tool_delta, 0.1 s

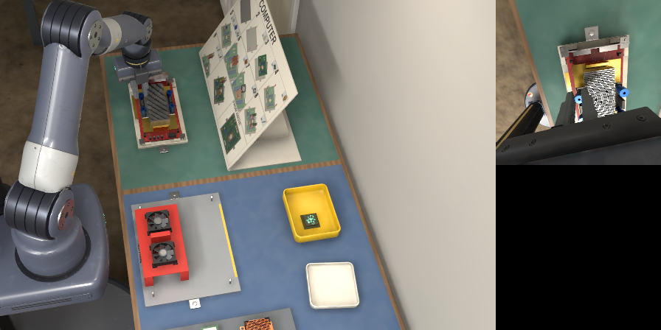R -199 1390 1257, 0 100 0, 94 0 35, 13. Base. Camera 2269, 5 80 60, 100 -6 0

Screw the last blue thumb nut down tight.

R500502501500500556498
